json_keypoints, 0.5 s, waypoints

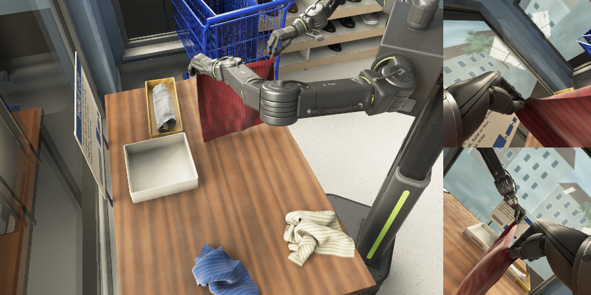R 473 -36 1153, 34 38 -86, 58 64 51, 0, tips 10 32 106, 15 42 105, 3 41 107, -11 38 102, -23 39 92. L 681 160 1153, 55 -16 -82, -79 23 -57, 0, tips 13 -34 104, 17 -41 105, 2 -39 106, -11 -38 103, -24 -40 92. Base. Camera 128 1064 1906, 31 -60 -74, -90 -43 -3
{"right": {"points": [431.7, -81.0, 1256.3, 466.8, -42.3, 1147.8, 478.3, -29.5, 1158.0], "thumb": [10.0, 31.9, 106.0], "index": [15.1, 41.5, 105.0], "middle": [2.8, 40.7, 106.7], "ring": [-10.6, 37.8, 101.8], "little": [-22.7, 39.3, 91.8]}, "left": {"points": [615.7, 180.1, 1251.8, 673.5, 162.8, 1147.5, 689.3, 158.1, 1159.0], "thumb": [12.6, -34.4, 104.3], "index": [17.4, -40.6, 105.0], "middle": [1.8, -39.1, 106.2], "ring": [-10.5, -38.1, 102.5], "little": [-23.5, -39.9, 91.9]}, "base": [0.0, 0.0, 0.000]}

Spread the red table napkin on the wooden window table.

{"right": {"points": [432.7, -76.6, 1255.2, 466.3, -37.4, 1146.4, 477.4, -24.2, 1156.4], "thumb": [14.8, 58.2, 95.9], "index": [16.5, 28.9, 100.1], "middle": [4.0, 32.8, 102.6], "ring": [-10.5, 37.7, 101.7]}, "left": {"points": [634.3, 180.1, 1250.8, 692.5, 164.1, 1146.6, 708.4, 159.8, 1158.0], "thumb": [15.0, -52.3, 96.4], "index": [16.5, -31.1, 100.5], "middle": [3.6, -32.4, 102.4], "ring": [-10.5, -38.4, 102.1], "little": [-23.3, -40.3, 91.9]}, "base": [-0.1, 0.0, 0.000]}
